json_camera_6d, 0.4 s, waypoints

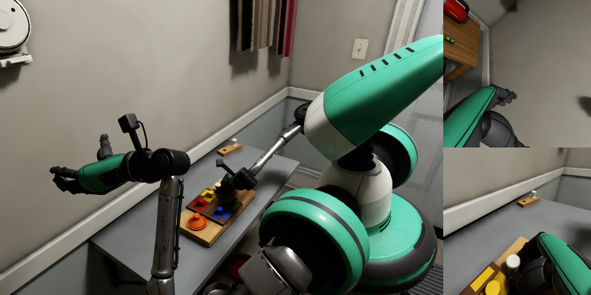R -10 170 1165, -55 63 54, 26 -49 83, 4, tips 19 35 124, 16 62 125, 7 45 62, -10 42 56, -22 42 51. L -297 16 610, -66 -34 67, 69 -62 37, 96, tips 15 12 123, 21 -106 124, 4 -106 125, -13 -107 122, -28 -104 102. Base. Camera 771, -1 -87 -50
{"right": {"position": [-0.010, 0.170, 1.165], "rotation": [-0.791, -0.602, -0.107, 0.258, -0.488, 0.834], "gripper": 0.004, "thumb": [0.019, 0.035, 0.124], "index": [0.016, 0.062, 0.125], "middle": [0.007, 0.045, 0.062], "ring": [-0.010, 0.042, 0.056], "little": [-0.022, 0.042, 0.051]}, "left": {"position": [-0.297, 0.016, 0.610], "rotation": [-0.295, -0.709, -0.641, 0.695, -0.620, 0.365], "gripper": 0.096, "thumb": [0.015, 0.012, 0.123], "index": [0.021, -0.106, 0.124], "middle": [0.004, -0.106, 0.125], "ring": [-0.013, -0.107, 0.122], "little": [-0.028, -0.104, 0.102]}, "base": [0.000, 0.000, 0.000]}

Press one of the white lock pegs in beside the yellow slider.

{"right": {"position": [-0.010, 0.169, 1.164], "rotation": [-0.799, -0.594, -0.097, 0.259, -0.486, 0.835], "gripper": 0.004, "thumb": [0.019, 0.034, 0.124], "index": [0.017, 0.063, 0.125], "middle": [0.007, 0.044, 0.063], "ring": [-0.011, 0.042, 0.057], "little": [-0.021, 0.042, 0.051]}, "left": {"position": [-0.298, 0.016, 0.612], "rotation": [-0.295, -0.709, -0.640, 0.694, -0.620, 0.366], "gripper": 0.096, "thumb": [0.015, 0.012, 0.123], "index": [0.021, -0.106, 0.124], "middle": [0.004, -0.106, 0.125], "ring": [-0.013, -0.107, 0.122], "little": [-0.028, -0.104, 0.102]}, "base": [0.000, 0.000, 0.000]}
